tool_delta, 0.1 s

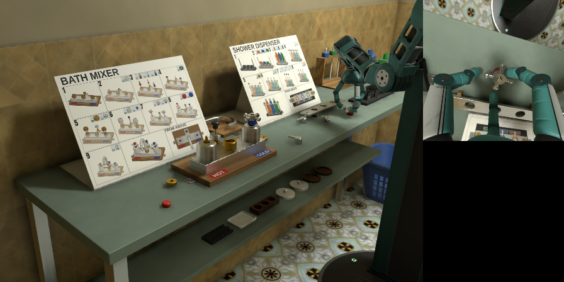R 542 493 1572, 0 100 0, -86 0 -50, 57, tips 0 -37 152, 31 18 152, -32 19 153. Base. Camera 526, 0 38 92, 100 -1 0

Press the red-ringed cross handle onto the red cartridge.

R500500506500500500499t500500500i500500499m500500500 B500500500
